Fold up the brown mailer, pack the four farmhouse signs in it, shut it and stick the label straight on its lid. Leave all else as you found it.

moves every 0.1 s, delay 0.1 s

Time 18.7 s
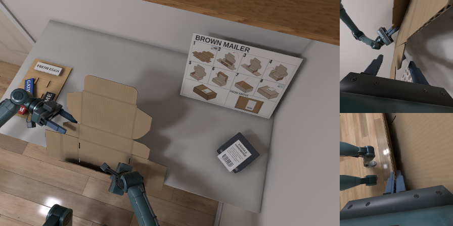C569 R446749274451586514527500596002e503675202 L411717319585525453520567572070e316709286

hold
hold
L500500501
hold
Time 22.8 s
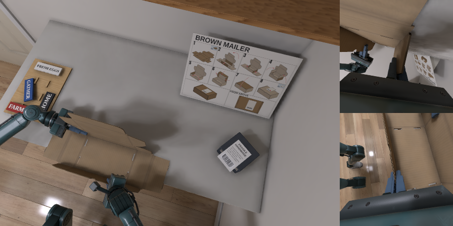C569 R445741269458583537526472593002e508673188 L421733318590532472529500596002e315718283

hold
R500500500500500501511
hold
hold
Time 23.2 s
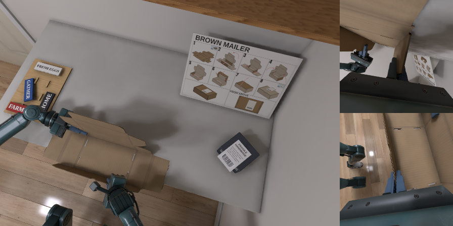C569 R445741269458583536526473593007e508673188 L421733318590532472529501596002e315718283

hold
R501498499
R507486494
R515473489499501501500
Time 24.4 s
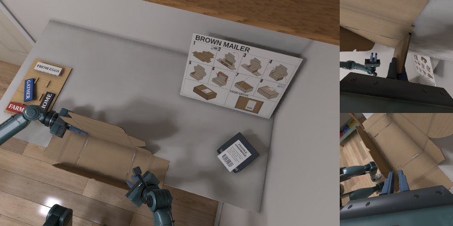C569 R470729270446578530565517574013e510675178 L421733318590532472529501596002e315718283

R535503513483524517500
R535503515483523517500e500513515
R532505521483523517500e498515521
R528510529483523516500e495517531
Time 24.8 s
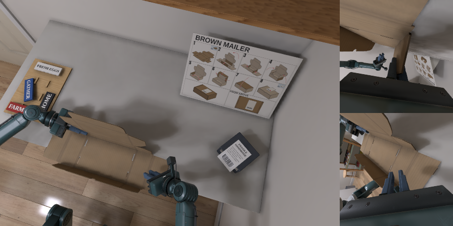C569 R485730276437571532577551539013e509679183 L421733318590532472529501596002e315718283

R524513540483523516500e490524541
R518517548484522516500e483531551 Le499496501
R507518548485520515500e477531551
R495517542488518512500e478527541
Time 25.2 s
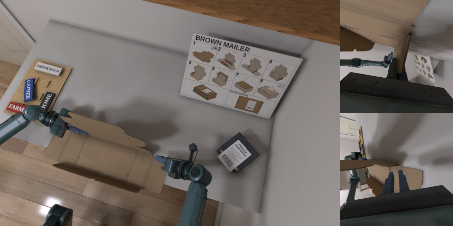C569 R494736294432564537568574498013e505689201 L421733318590532472529501596002e315718283

R477511530493511506500e488517519
R466504514498504502500
R474501492
R489499475501501499500
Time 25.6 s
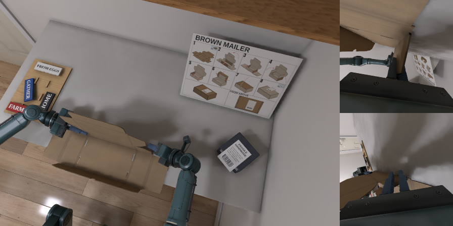C569 R483740304431561540559578482013e499697211 L421733318590532472529501596002e315718283

R492499469502503496500
R484500472503505492500
R473500479503506491500
R466500486503506491500e507487478
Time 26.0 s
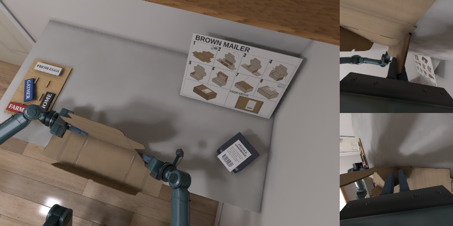C569 R478740292439565546565574481013e507695194 L421733318590532471531501595002e315717283

R465501497503504491500e502488494
R469501506503503492500e499489507
R474501514502503492500
R480500517501503492500
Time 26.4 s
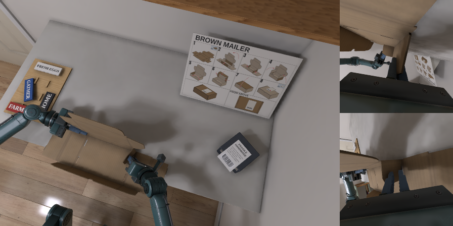C569 R464740292452570553572566479013e509690189 L421733318590532471530501595002e315717283

R487500519501502494500
R493500518501502496500
R497500516
R499500512
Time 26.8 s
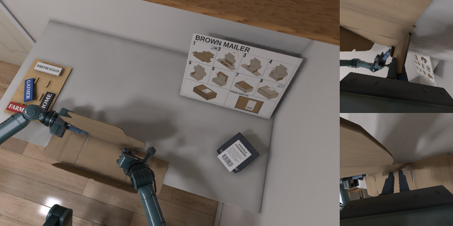C569 R459740300460573556577560477013e506687198 L421733318590532472529501596002e315717283

R499501507
R501500500
R506499483500499502500
R514499468499498505500
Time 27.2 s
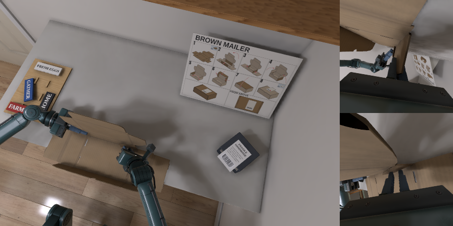C569 R459740301460573555577560477013e505687201 L421733318591532472529501596002e315718283

R530500469499498506500
R543499474500497506500
R541498468506492503500e507509460
R533497457513488500500e506505449
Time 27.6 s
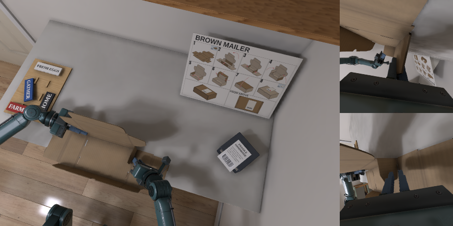C569 R473739288451569554572566481013e510691186 L421733318590532472529501596002e315718283

R528496452516487498500
R524497451517486498500
R511500450515487498500
R497504449513489498500
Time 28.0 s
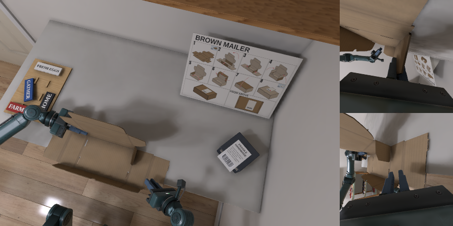C569 R484738267441556558574566511013e511693164 L421733318590532472529501596002e315718283

R482507459509492499500
R472510475506494499500
R467513494503496500500
R470512511
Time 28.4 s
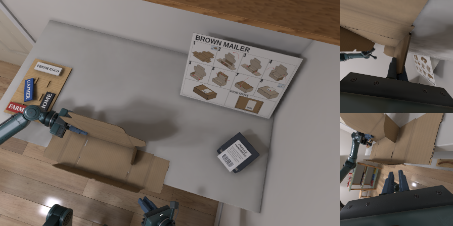C569 R476741252435549558573563528013e508691148 L421733318590532472529501596002e315718283

R488504526500500500500
R507495536499500500500
R508492539494501500500e506503539
R498494538489502501500
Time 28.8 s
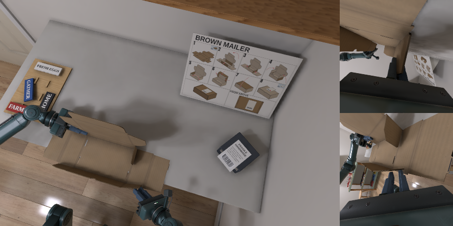C569 R472742264435550557572564527013e510694158 L421733318591532472529501596002e315718283

R486495532487502501500
R477496526486502501500
R473495515487502501500
R473495504488502500500
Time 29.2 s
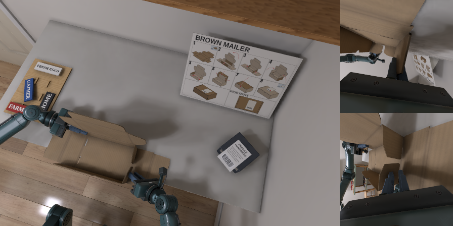C569 R465740277436560547572568512013e511694175 L421733318591532473529501596002e314718283

R473497496488502500500e499491514
R473500491489501501500e499492510
R477503487491501501500e500494504
R482505484494500501500e500497499
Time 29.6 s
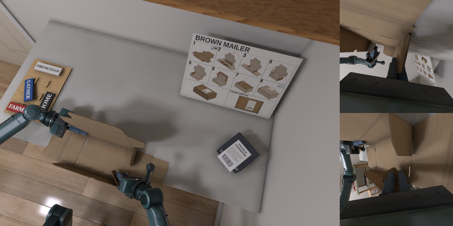C569 R454739274437567538572569499013e510691182 L421733318590532471530501595002e315717283

R488505487497500500500
R493504492499500500500
R497502496 L500501501
R502500500
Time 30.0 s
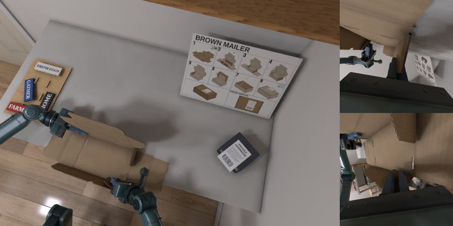C569 R450741270437569535572569495013e510690180 L421733318590532471530501595002e315717283

R515496513503500500500
R529493523507499500500
R541497516509499500500
R545503504508500500500
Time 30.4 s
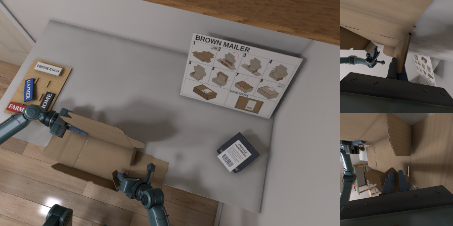C569 R458739276436566539572569501013e510691181 L421733318590532471530501595002e315718283

R531503499505500499500
R510501499
hold
hold
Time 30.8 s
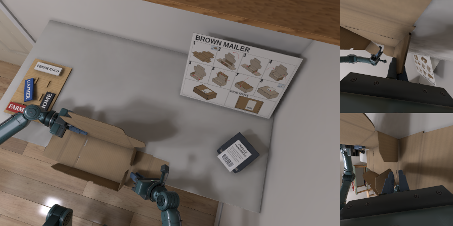C569 R468740276436564543573569505013e511693177 L421733318590532472530501596002e315718283

hold
hold
hold
R517496488498506502540
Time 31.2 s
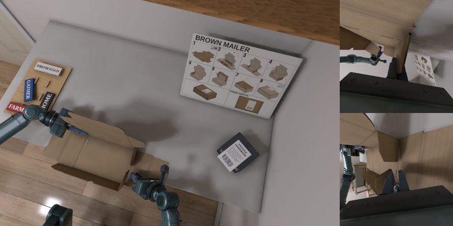C569 R468740276436564543573569505013e511693177 L421733318590532472530501595002e315718283

R533492475497512503540
R540490469496514503540
R539492470496513503540
R540500471497512505540
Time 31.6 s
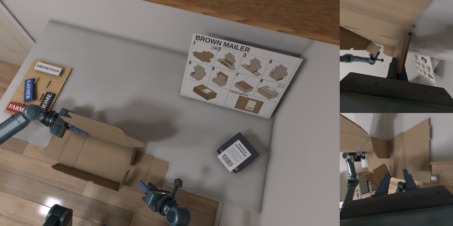C569 R482737265442564550570571490041e511691165 L421733318590532472530501595002e315718283

R539511471498510507540
R536524475500505508540
R531534480502501509540
R527540483503500510537
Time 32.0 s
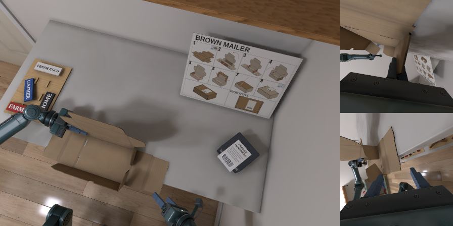C569 R498743254441558556560578482077e509691153 L421733318590532472530501596002e315718283

R523543486503500509500
R513544495502500505500
R501541506
R490528517e500517517
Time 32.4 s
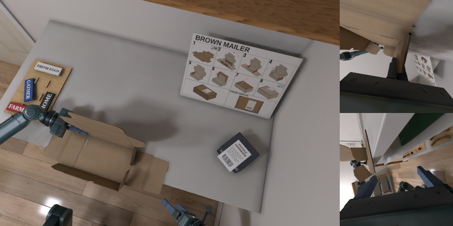C569 R505762250435549558550585485109e510696159 L421733318590532472530501596002e315718283

R484510522e499514510
R486491519498501497500e500502501
R493476512497501493500
R497468506497500489500
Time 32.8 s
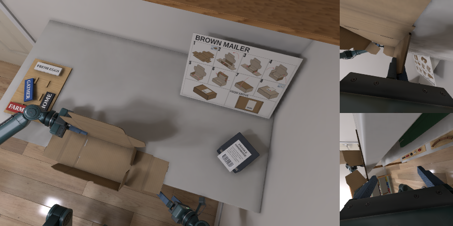C569 R500764258437552557553583483109e510701164 L421733318590532472530501596002e315718283

R498466503496500487500
R496467504496500487500
R492467505496500487500
R489469508495499486500
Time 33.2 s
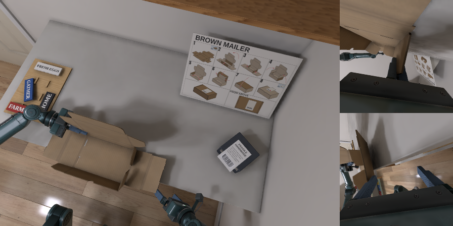C569 R499749260448566554568570479109e510695159 L421733318590532472529501596002e315718283

R487471510494499484500
R486474515494500484500
R485476519494500484500
R485480523494500484500
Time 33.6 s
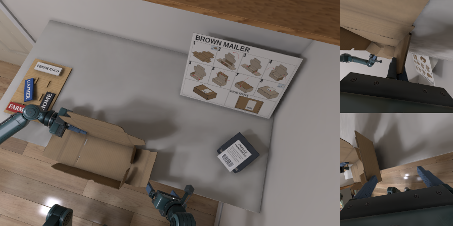C569 R494736264466580549582550474109e510692160 L420733319591532473528500596002e314718283

R484482525495500485500
R483483525495500486500
R481484521495502487500e497490537
R480490514496512494500e498491525
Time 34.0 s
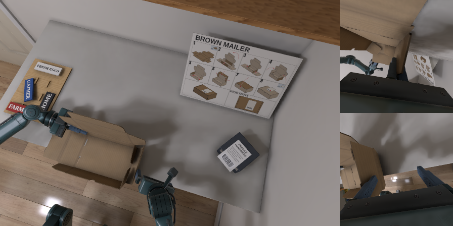C569 R488728274485589542591529471109e511690175 L421733319591532473529501596002e314718283

R480497504499523502500e498494513
R481502497501529507500
R481503495502532509500
R482504493502533510500
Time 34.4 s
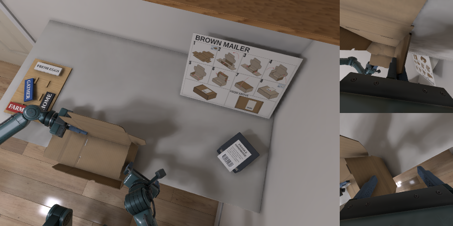C569 R479726275498589545576531442109e510687182 L421733318591532473529501596002e315718283

R482504493502534510500
R482504493502534510500
R482504493502533510500
R482504492502533510500
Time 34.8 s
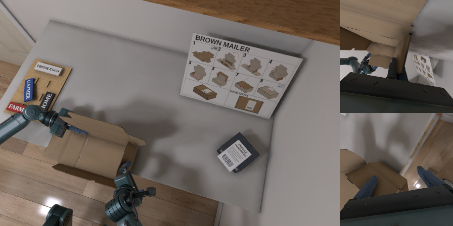C569 R472727272509588546534541415109e510688184 L421733318591532472529501596002e315718283

R482505492502533510500e496498517
R483505492502533510500
R483504492502532510500
R484503495502529509500
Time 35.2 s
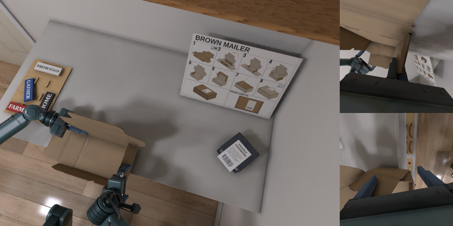C569 R464729268518588543484546413109e508688191 L421733318590532472529501596002e315717283

R487502499502524507500e492513523 Le500501500
R491500507501515505500e492517520
R497498516500506502500e493510517
R499496522
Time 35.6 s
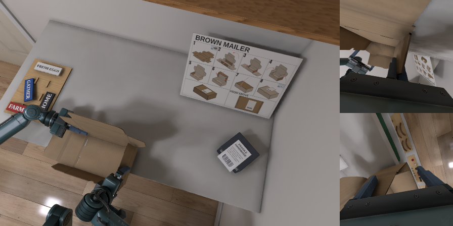C569 R459729270523589540455546423109e505692200 L421733318590532472529501596002e315717283

R497496523
R490499518
R482504512
R479511507e488513518
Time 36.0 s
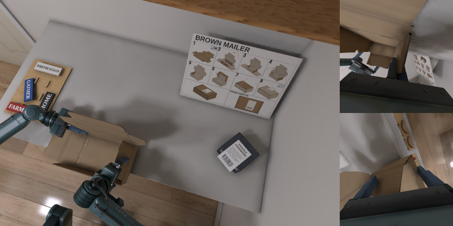C569 R457728278524589539454546424110e502693208 L421733318591532473529501596002e315718283

R481518506e488524515
R484522505e489529511
R487523504e489528508
R494523501498497501500e495521500
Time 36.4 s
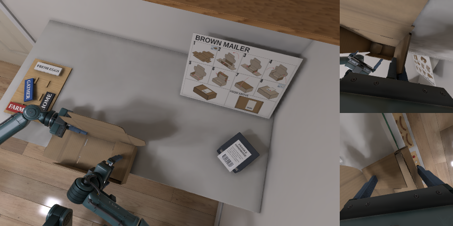C569 R449735280524589540454546424110e497701214 L421733318590532472529501596002e315718283

R501524497496494501500
R509516492492485503500
R514503487487474505500
R517497486485468505500
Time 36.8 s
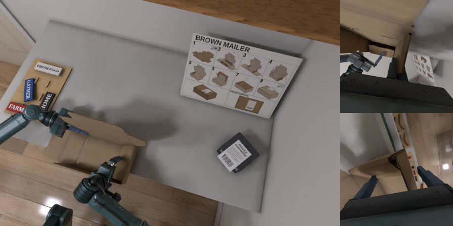C569 R450741279515592536467539414110e497707212 L421733318591532472529501596002e315718283

R517496489486466503500
R518497493489465501500
R519498496492465499500
R520502504497467492500
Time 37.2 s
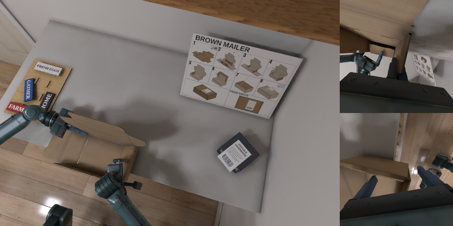C569 R458740275497598521515522403110e502703204 L421733318590532472529501596002e315718283

R519507512504469485500e501494500
R518509517509470482500
R518508518510471481500
R512505513507481486500
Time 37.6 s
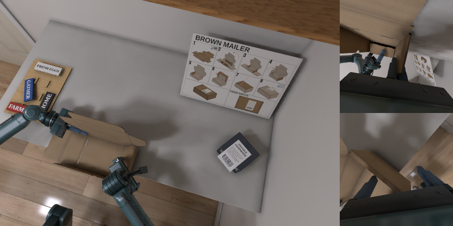C569 R465742280507596529561519423110e503701202 L421733318591532472529501596002e315718283

hold
hold
R500501500
R500501501500499499460
R501501511503490493460
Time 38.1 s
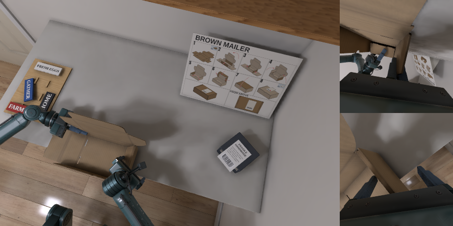C569 R467743282511593534571517432110e504701202 L421733318591532472529501596002e315718283

R503502524508478486460
R503502527510474484460
R502502523509475484460
R501501516507481488460e500498500
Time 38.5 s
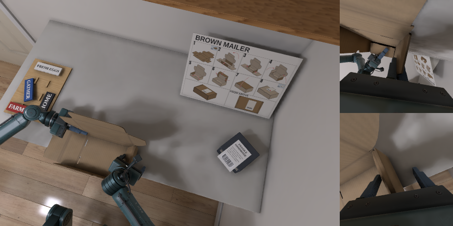C569 R468743290515587546588509454081e503702203 L421733318591532472529501596002e315718283

R500500509504490493460
R500501504502496497460
R500502502501499499460
R501503500500500500461
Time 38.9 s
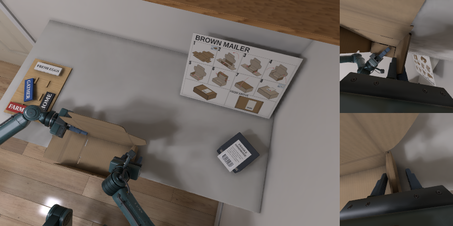C569 R468743295515582555596500473045e503701203 L421733318591532473529501596002e315718283

R501502500
hold
hold
R504502500500502499500
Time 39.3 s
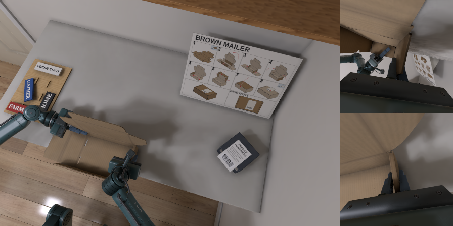C569 R467743295514582555597501474015e503701203 L421733318591532472529501596002e315718283

hold
R503504500
R502507500
R502509500500501500497
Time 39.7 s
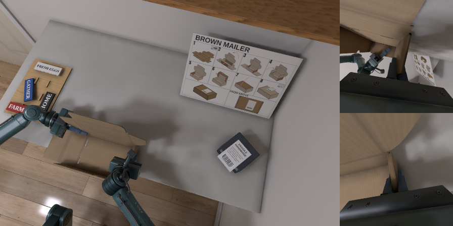C569 R467743295515582555596500474009e503701203 L421733318591532472529501596002e315718283

R502511500500501500497
R502511500500501500497
hold
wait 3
R502512500500501501503
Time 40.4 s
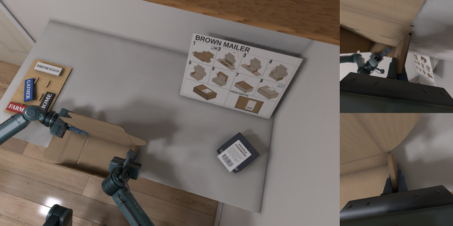C569 R467743295515582555597500474009e503702203 L421733318591532473529501596002e315718283

hold
R502511500
hold
hold
